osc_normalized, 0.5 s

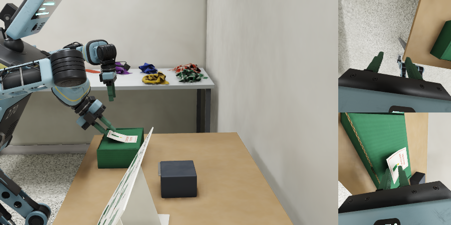R 466 -23 108, 71 -1 -71, 71 0 71, 20. L 433 316 163, 7 0 -100, -1 -100 0, 60. Base. Camera 680 -1402 582, 1 96 -28, 100 -1 -1

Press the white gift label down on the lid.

[-0.199, 0.000, 0.056, 0.000, 0.000, 0.000, 0.64, 0.000, 0.000, 0.000, 0.000, 0.000, 0.000, -0.08, 0.000, 0.000, 0.000]
